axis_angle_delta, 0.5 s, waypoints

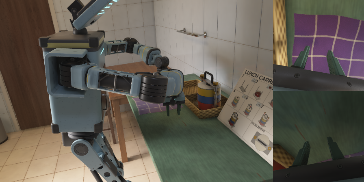R 430 -59 928, 0 22 -98, -100 1 0, 45. L 436 218 927, 1 -22 -98, -100 2 -2, 45. Base. Camera 243 -1108 1482, 0 93 -36, 99 -5 -11

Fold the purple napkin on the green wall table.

right position: 0.0 -0.1 0.0; rotation: 0.27 0.32 -0.91 0.2
left position: 0.0 -0.1 0.0; rotation: 0.38 0.30 0.88 0.7
base: -2.9 6.9 4.8
